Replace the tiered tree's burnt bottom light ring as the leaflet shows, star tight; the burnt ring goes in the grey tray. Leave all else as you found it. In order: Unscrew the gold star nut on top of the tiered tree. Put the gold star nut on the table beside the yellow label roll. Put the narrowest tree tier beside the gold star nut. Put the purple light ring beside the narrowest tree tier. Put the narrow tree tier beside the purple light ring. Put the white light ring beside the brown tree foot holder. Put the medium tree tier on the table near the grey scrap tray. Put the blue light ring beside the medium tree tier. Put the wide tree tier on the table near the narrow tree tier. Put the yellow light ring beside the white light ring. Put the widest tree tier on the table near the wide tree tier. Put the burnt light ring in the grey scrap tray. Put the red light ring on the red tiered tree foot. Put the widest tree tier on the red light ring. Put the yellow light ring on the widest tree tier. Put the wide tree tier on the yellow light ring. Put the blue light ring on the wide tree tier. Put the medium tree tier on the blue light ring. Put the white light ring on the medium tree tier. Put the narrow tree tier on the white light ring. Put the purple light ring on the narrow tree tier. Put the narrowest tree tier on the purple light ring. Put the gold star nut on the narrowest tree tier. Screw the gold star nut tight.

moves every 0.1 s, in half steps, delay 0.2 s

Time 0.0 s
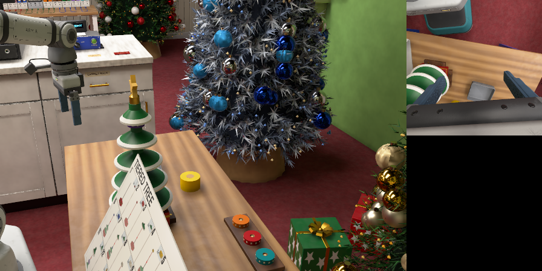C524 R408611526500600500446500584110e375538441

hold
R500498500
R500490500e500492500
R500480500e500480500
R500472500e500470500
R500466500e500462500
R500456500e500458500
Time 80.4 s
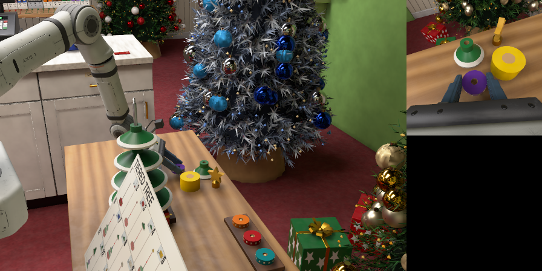C524 R484669555576564501502500400045e421545523

R500510500
hold
hold
R499504498500500500511
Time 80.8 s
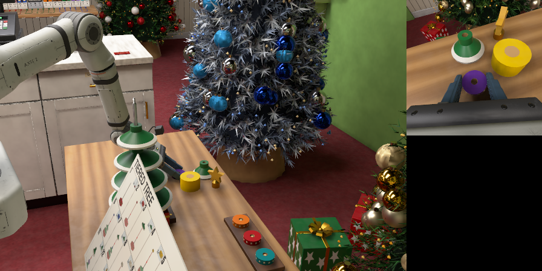C524 R484673555577564502503500400045e421550524

hold
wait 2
R499502498
hold
R499492498500500500505
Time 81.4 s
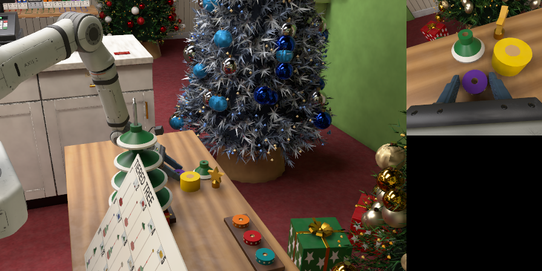C524 R484673555577564502503500400055e421550524

R499478498
R500452500
R500428500
R500412500
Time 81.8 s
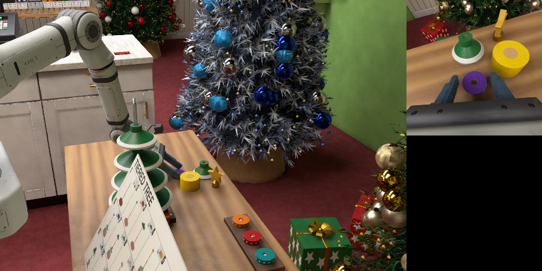C524 R484669555577564502503500400060e421546523

R500408500
R500408500500502500500
R499410498
R491414482500506500488
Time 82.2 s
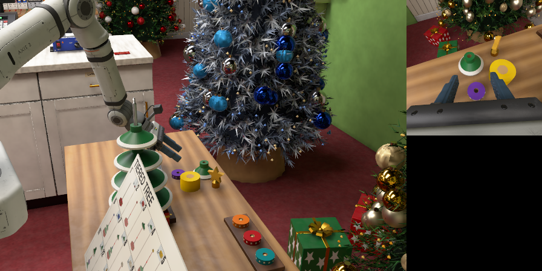C524 R484653555577564502503500400060e419534520

R476422456500510500500
R464428435500516500500
R458434422500520500500
R455438417498522501500
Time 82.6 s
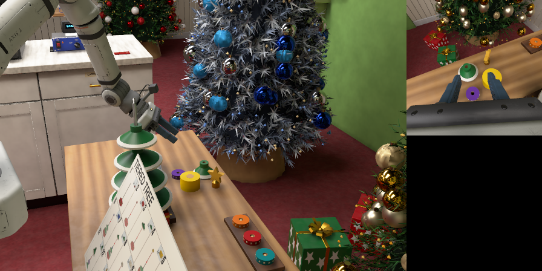C524 R479634547577564497496500400048e413514511

R454438416498522501500
R454438416500520500500
R453438414500522500500
R454440416500522500500
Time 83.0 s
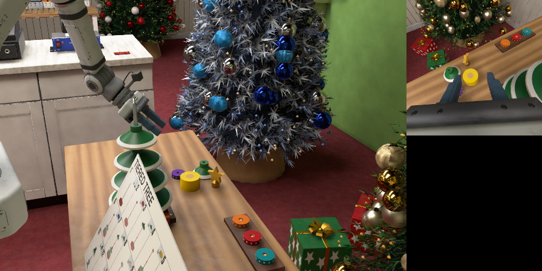C524 R470622532575564487483500401048e408504505

R454438416497522499500
R454438416497522499500
R454440416498522501500
R464450421500520500500
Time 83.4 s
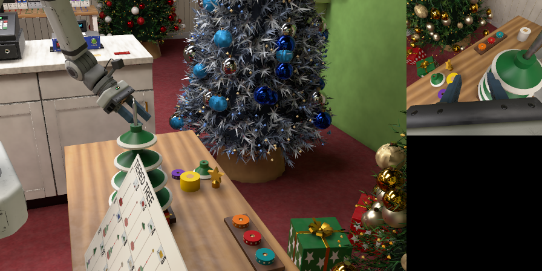C524 R459608513573564475467500405048e398488490

R482464427500516500500
R505488441498512501500
R528512458498508501500
R537526473
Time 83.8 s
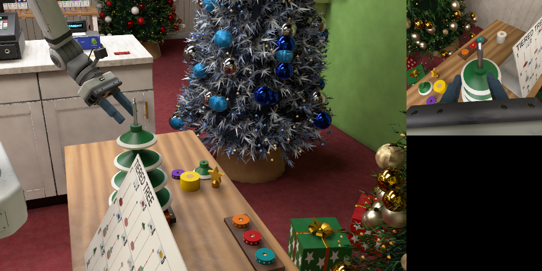C524 R454601498569564467457500410048e394481479

R532524483
R518512491
R507504496
hold
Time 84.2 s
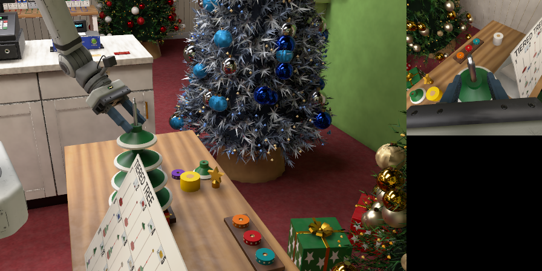C524 R460605494568565466455499410048e399483480

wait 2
R498500501500500500460
R500500500500500500460
R500500500500500500460
R500498500500500500461
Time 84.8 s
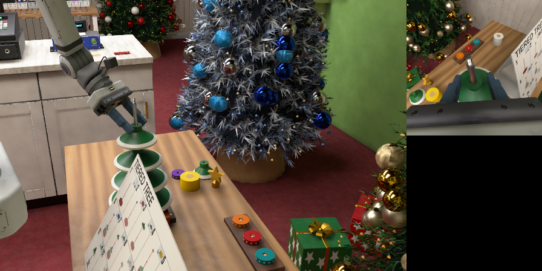C524 R460605494568564466455499410044e400483481

hold
hold
R500492500
R500476500
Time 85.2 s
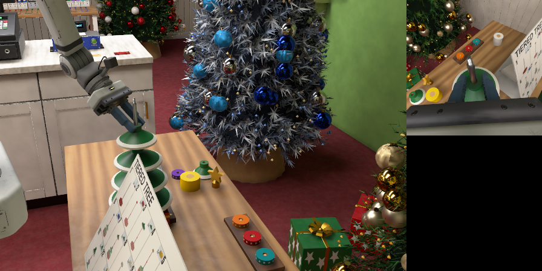C524 R461605494568564466455499410029e400483481

R500448500
R500420500
R500404500
R499398498
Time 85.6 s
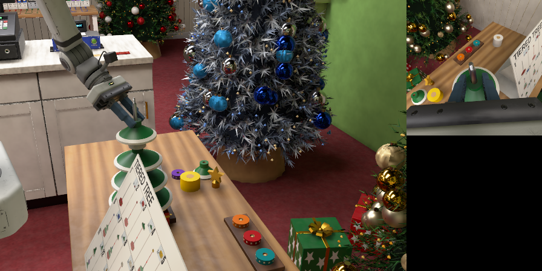C524 R461598494568564466456499410029e395479473

R500400500
R501402502
R504418519
R511440545
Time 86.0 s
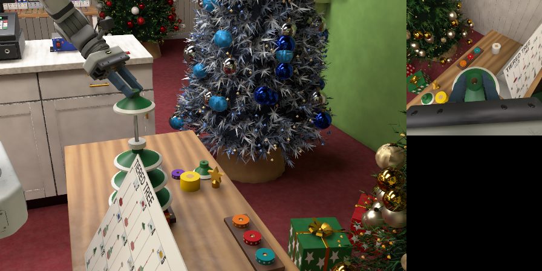C524 R461579494568565466456500410029e388473460

R520472572
R525504592
R525532597
R523554593
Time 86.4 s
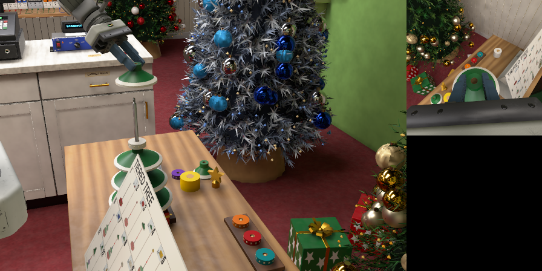C524 R463567502568564466455499411029e386473459

R521570585
R519580579502498499500
R519584575
R517586571
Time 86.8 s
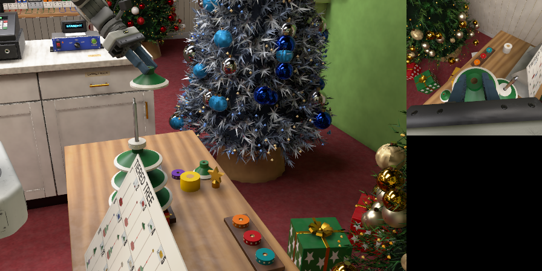C524 R469578523568564465455499411029e396483483

R519588570
R519588570
R516588570
R516588570
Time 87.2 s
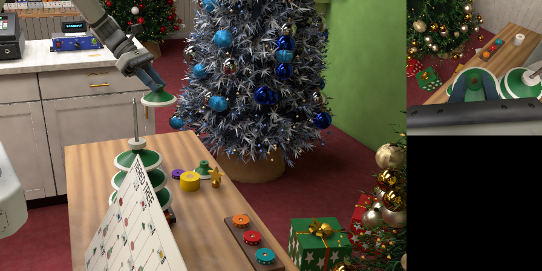C524 R473596538568564465455499411029e404497500

R516588570
R517588571
R517586571
R518586569
